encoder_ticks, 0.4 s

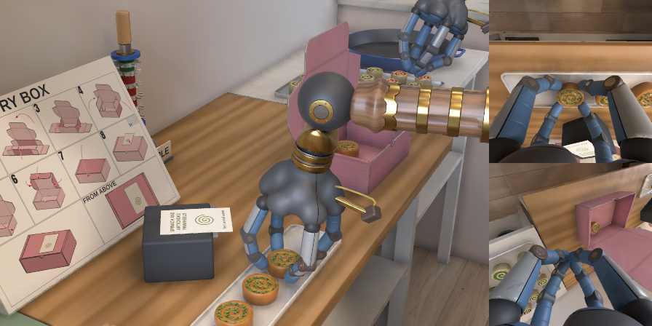R joints -4 1 30 100 33 -95 -51, 583 -304 157, 29 46 -84, 78 39 49, 6, tips 0 -16 176, 9 -3 175, -1 10 175, -9 -3 175. L joints -46 -2 59 90 5 -77 -57, 571 354 29, 21 0 -98, -69 70 -15, 53, tips 0 35 179, 36 0 179, 0 -37 180, -37 0 180. Torso joints 625. Base. Camera 158 1192 647, 45 -78 -43, -87 -50 -1
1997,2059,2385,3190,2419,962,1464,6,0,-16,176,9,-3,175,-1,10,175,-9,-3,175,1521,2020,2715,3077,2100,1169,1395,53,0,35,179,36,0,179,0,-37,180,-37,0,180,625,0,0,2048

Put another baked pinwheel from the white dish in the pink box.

1997,2058,2385,3190,2419,962,1464,0,0,-14,175,6,-2,173,-1,7,174,-6,-3,174,1522,2018,2713,3088,2103,1161,1397,37,0,30,176,28,0,175,0,-28,176,-28,0,176,624,0,0,2048
